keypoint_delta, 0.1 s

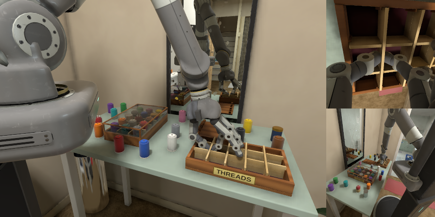R 158 329 552, 22 97 -10, 88 -24 -41, 0, tips 0 -10 173, 30 95 176, 0 11 178, -30 94 176. Base. Camera 375, 0 32 95, 100 1 0

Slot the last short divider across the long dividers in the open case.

R500502499500500500500500500t500498500i500500500m500502500r500500500 B500500500
